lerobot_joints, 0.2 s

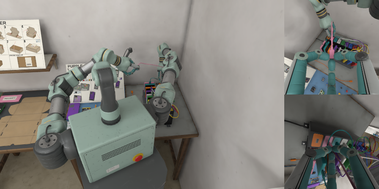R joints 97 48 -123 35 -106 126 -30, 481 -545 175, -36 15 -92, -79 49 38, 2, tips 0 -8 146, 8 5 146, -7 5 146. L joints 87 -9 -68 80 -119 70 -76, 461 -315 366, 7 -78 -62, -83 -38 39, 10, tips 0 15 134, 12 -8 132, -8 -5 130. Torso joints 420. Base. Camera -414 110 1002, 66 -36 -66, -46 -89 2
{"right_j1.pos": 97.1, "right_j2.pos": 47.8, "right_j3.pos": -123.2, "right_j4.pos": 34.7, "right_j5.pos": -106.2, "right_j6.pos": 125.8, "right_j7.pos": -30.5, "right_grip.pos": 1, "right_thumb_x.pos": 0.0, "right_thumb_y.pos": -7.9, "right_thumb_z.pos": 145.7, "right_index_x.pos": 8.4, "right_index_y.pos": 5.0, "right_index_z.pos": 146.2, "right_middle_x.pos": -7.4, "right_middle_y.pos": 4.7, "right_middle_z.pos": 145.9, "left_j1.pos": 87.0, "left_j2.pos": -8.9, "left_j3.pos": -68.2, "left_j4.pos": 80.5, "left_j5.pos": -118.8, "left_j6.pos": 69.7, "left_j7.pos": -76.4, "left_grip.pos": 7, "left_thumb_x.pos": 0.0, "left_thumb_y.pos": 14.6, "left_thumb_z.pos": 133.5, "left_index_x.pos": 12.5, "left_index_y.pos": -7.5, "left_index_z.pos": 132.1, "left_middle_x.pos": -8.3, "left_middle_y.pos": -4.7, "left_middle_z.pos": 129.8, "t1.pos": 420.2, "forward.pos": 0.0, "left.pos": 0.0, "turn_left.pos": 0.0}

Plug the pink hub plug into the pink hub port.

{"right_j1.pos": 95.7, "right_j2.pos": 47.4, "right_j3.pos": -122.7, "right_j4.pos": 33.5, "right_j5.pos": -105.7, "right_j6.pos": 125.1, "right_j7.pos": -30.7, "right_grip.pos": 0, "right_thumb_x.pos": 0.0, "right_thumb_y.pos": -0.7, "right_thumb_z.pos": 142.0, "right_index_x.pos": -1.6, "right_index_y.pos": -0.9, "right_index_z.pos": 140.2, "right_middle_x.pos": 1.9, "right_middle_y.pos": -1.4, "right_middle_z.pos": 139.9, "left_j1.pos": 87.0, "left_j2.pos": -8.9, "left_j3.pos": -68.2, "left_j4.pos": 80.4, "left_j5.pos": -118.7, "left_j6.pos": 69.7, "left_j7.pos": -76.5, "left_grip.pos": 0, "left_thumb_x.pos": 0.0, "left_thumb_y.pos": 11.4, "left_thumb_z.pos": 131.5, "left_index_x.pos": 9.4, "left_index_y.pos": -2.6, "left_index_z.pos": 129.1, "left_middle_x.pos": -8.6, "left_middle_y.pos": -4.7, "left_middle_z.pos": 130.1, "t1.pos": 420.2, "forward.pos": 0.0, "left.pos": 0.0, "turn_left.pos": 0.0}
